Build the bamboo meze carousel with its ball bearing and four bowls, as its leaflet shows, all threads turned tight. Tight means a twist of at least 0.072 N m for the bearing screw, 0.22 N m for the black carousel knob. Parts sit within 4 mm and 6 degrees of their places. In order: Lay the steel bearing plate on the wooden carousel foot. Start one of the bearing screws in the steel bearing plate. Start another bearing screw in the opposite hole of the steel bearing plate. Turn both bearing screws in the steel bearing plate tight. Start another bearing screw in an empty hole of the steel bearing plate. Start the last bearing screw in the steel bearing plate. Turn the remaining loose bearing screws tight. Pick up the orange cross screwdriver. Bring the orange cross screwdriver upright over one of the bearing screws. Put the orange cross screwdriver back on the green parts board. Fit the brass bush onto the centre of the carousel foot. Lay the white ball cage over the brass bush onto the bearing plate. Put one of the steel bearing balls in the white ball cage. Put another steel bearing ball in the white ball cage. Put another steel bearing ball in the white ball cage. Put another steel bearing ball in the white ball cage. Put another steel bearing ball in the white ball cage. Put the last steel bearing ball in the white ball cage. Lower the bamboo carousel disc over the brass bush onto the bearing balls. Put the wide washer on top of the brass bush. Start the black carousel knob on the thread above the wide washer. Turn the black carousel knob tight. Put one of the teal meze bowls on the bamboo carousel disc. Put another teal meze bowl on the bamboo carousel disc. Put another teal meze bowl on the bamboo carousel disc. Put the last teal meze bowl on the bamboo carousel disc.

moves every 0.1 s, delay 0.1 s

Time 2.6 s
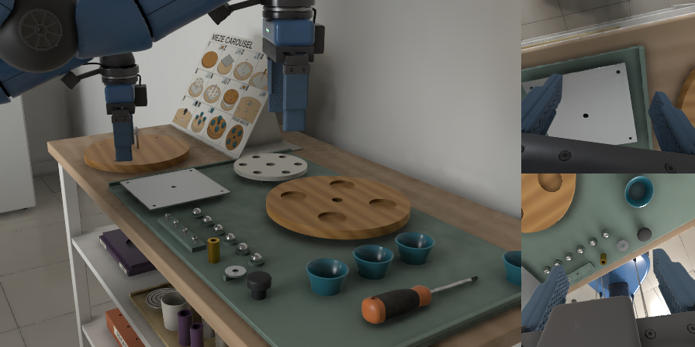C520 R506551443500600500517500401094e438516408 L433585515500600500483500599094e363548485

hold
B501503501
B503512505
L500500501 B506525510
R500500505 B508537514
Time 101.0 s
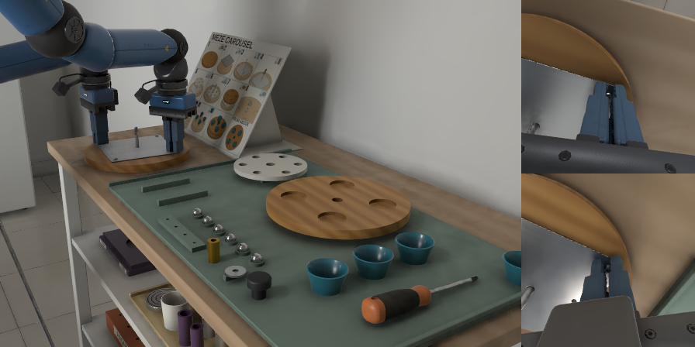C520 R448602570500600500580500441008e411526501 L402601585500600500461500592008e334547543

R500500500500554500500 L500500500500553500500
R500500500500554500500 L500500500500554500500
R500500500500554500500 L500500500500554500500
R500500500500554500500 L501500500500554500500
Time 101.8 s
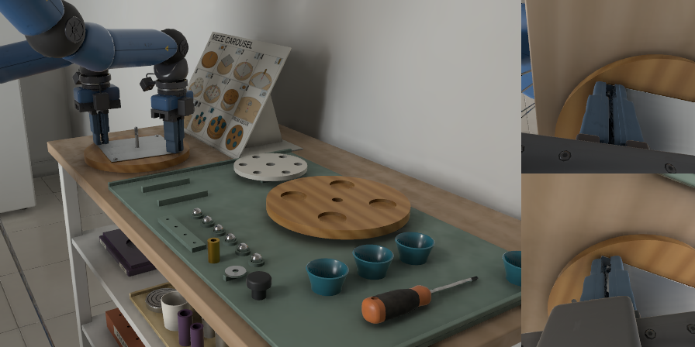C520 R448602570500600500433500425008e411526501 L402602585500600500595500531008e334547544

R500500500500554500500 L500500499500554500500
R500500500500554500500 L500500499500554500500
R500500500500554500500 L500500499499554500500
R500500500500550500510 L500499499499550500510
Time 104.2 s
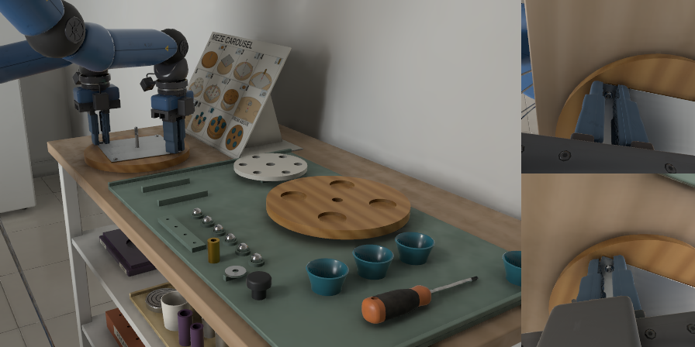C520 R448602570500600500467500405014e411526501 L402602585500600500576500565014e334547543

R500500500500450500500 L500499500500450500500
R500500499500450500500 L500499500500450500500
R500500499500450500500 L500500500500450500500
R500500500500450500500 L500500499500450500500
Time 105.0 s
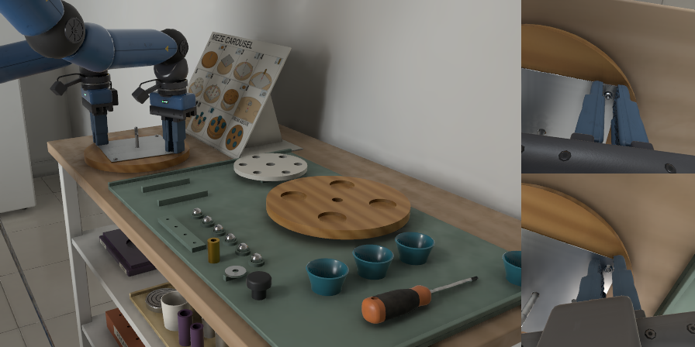C520 R448602570500600500593500464014e411527501 L402602585500600500437500578014e334547543

hold
hold
R500500500500500500486 L500499500500500500486
hold
hold
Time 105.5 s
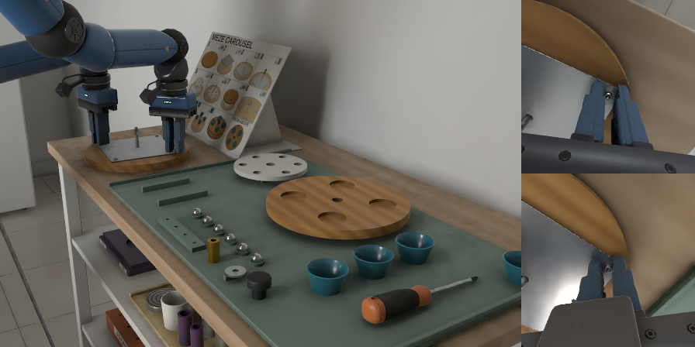C520 R448602570500600500596500472014e411527501 L402601585500600500431500572014e334547543

L500500500
hold
hold
R500500500500504499500 L500500500500504500500
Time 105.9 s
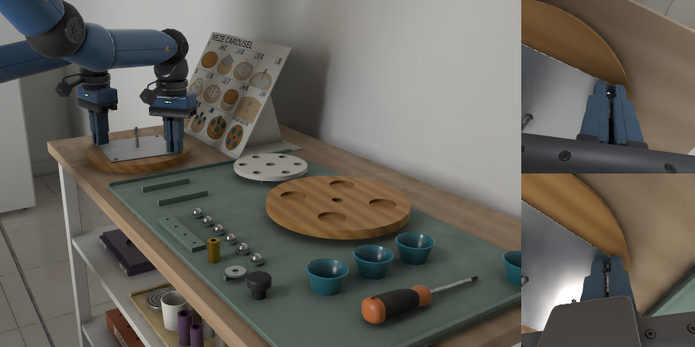C520 R448602570500600500596500472008e411526501 L402601585500600500431500572007e334547543

R500500500500522500500 L500500500500522500500
R500500500500541500500 L500500500500541500500
R500500500500549500500 L500500500500549500500
R500500500500550500500 L500500500500550500500
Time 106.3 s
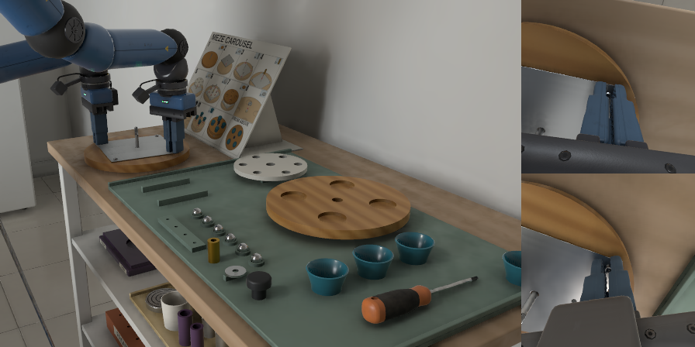C520 R448602570500600500576500435008e411527501 L402601585500600500468500595007e334547543

R500500500500550500500 L500500500500550500500
R500500500500550500500 L500500500500550500500
R500500500500550500500 L500500500500550500500
R500500500500551500500 L500500500500551500500
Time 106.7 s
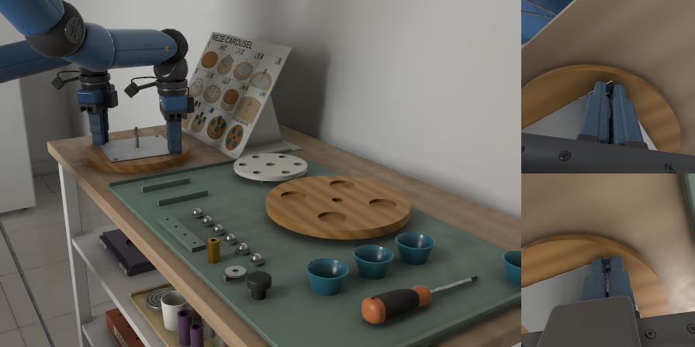C520 R448602570500600500508500400008e411526501 L402601585500600500543500590007e334547543

R500500500500551500500 L500500500500551500500
R500500500500550500500 L500500500500550500500
R500500500500550500500 L500500499500550500500
R500500500500551500500 L500500499500550500500
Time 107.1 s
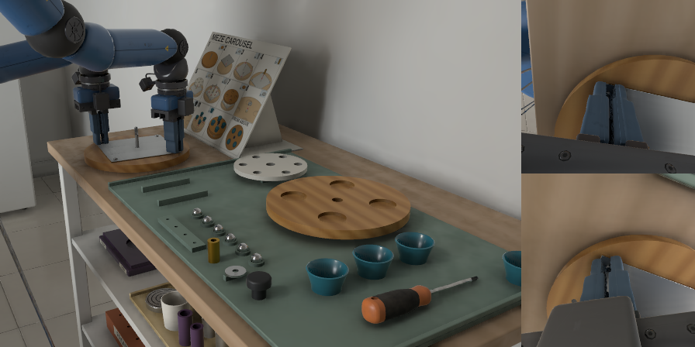C520 R448602570500600500436500423008e411526501 L402601585500600500594500534007e334547543

R500500500500551500500 L500500499500551500500
R501500500500550500500 L500500500500551500500
R500500500500550500500 L500500500500550500500
R500500500500547499510 L500500500500547500510
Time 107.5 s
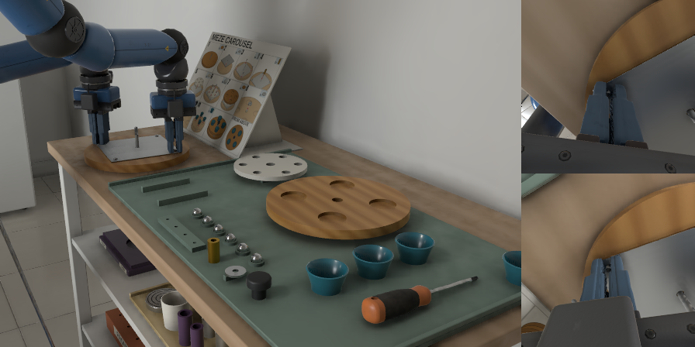C520 R448602570500600500400500491008e411526501 L403601585500600500591500458008e334547544

R500500500500529499505 L500500500500529500506
R500500500500510500500 L500500500500510500500
hold
hold
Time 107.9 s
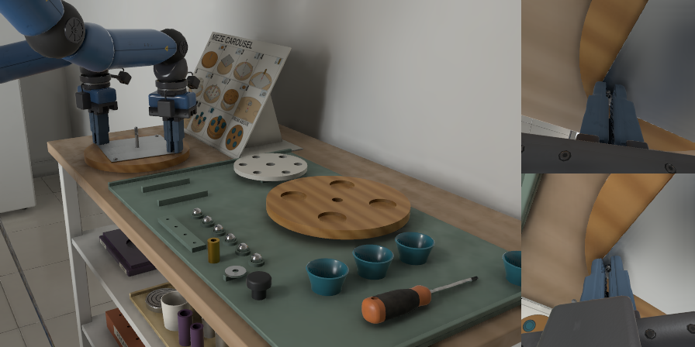C520 R448602570500600500404500527013e411526501 L402601585500600500570500428014e334547544

hold
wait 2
R500491500 L500491500
R500484500 L500484500
R500488499 L500489500
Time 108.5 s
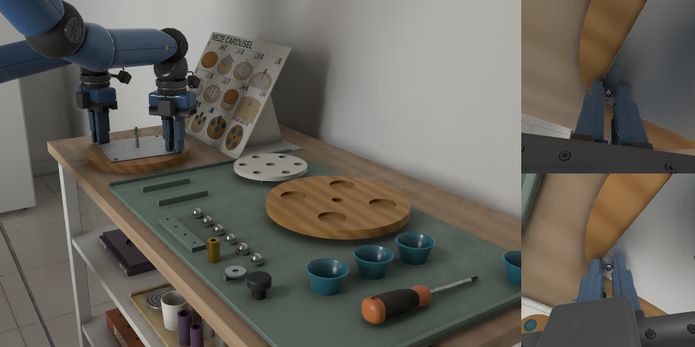C520 R448599570500600500404500526013e411527501 L403599585500600500570500428014e334547544

hold
R500500500
hold
B501500501
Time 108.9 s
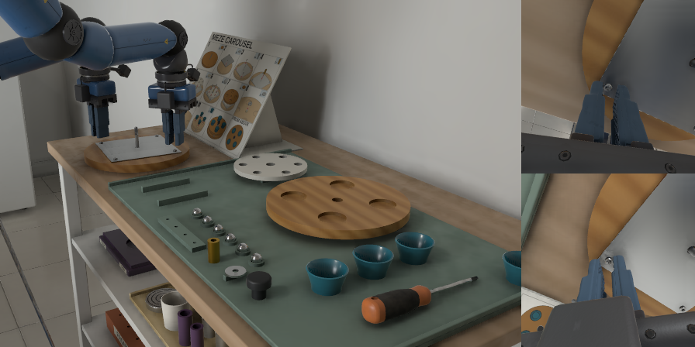C520 R448597570500600500404500526013e411527500 L402597585500600500570500428014e335547544

B504499511
B509498528
B514496544
B517495552
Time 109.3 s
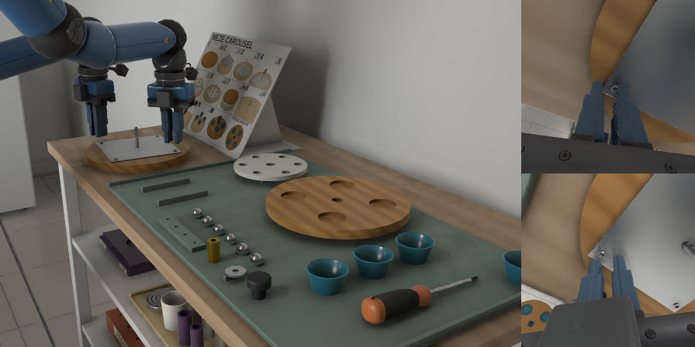C520 R446597576500600500402500520013e414527506 L399597588500600500574500433014e334547543

B517496551
B514497542
B508498526
hold
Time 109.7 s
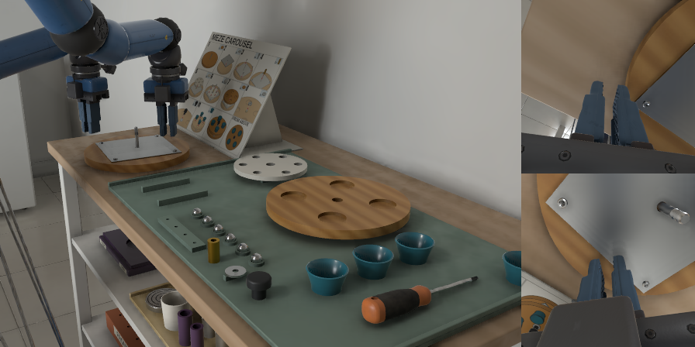C520 R441598591500600500400500507013e418527515 L393598596500600500583500444014e334547542

hold
hold
hold
hold
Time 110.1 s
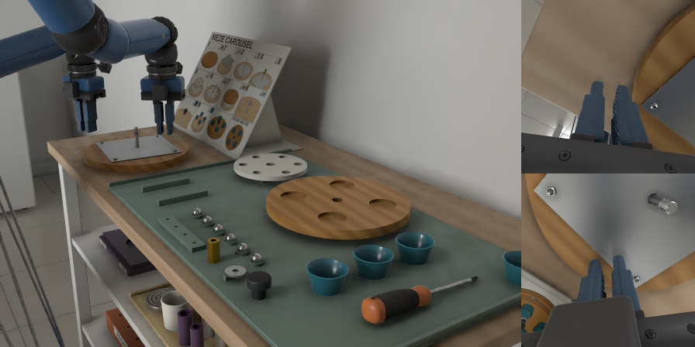C520 R440597591500600500400500506013e417527515 L392597596500600500583500444014e334547542

hold
hold
hold
hold
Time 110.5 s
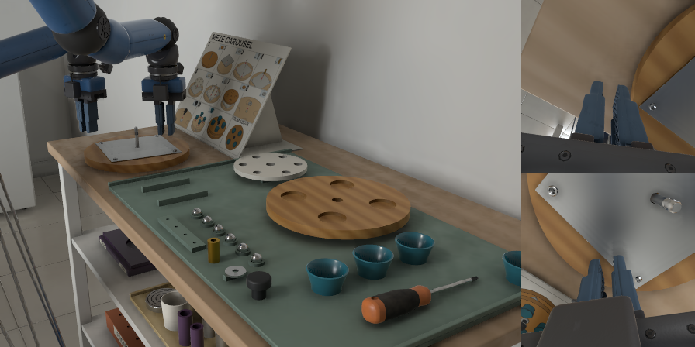C520 R440597591500600500400500506013e418527515 L392597596500600500583500444014e334547542

R510498479502491501507 L498496509500497500500
R522498459503483502525 L497493520500493500500
R527499449504480501500 L497490529500490500500
R529499447505478501536 L497488535500489500500
